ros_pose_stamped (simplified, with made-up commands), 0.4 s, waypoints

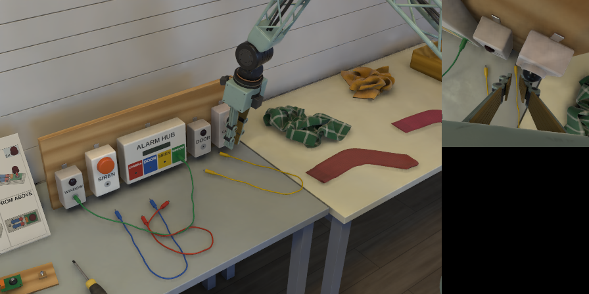R 274 -837 82, 6 -20 -98, -96 -30 0, 23. Camera 1257 413 1127, -50 -66 -56, -80 59 1
pose: {position: {x: 0.2743, y: -0.8371, z: 0.0820}, orientation: {x: 0.801, y: -0.590, z: 0.084, w: 0.061}}
gripper: {position: 0.0231}

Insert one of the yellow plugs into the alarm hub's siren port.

pose: {position: {x: 0.2781, y: -0.8500, z: 0.0246}, orientation: {x: 0.799, y: -0.592, z: 0.085, w: 0.061}}
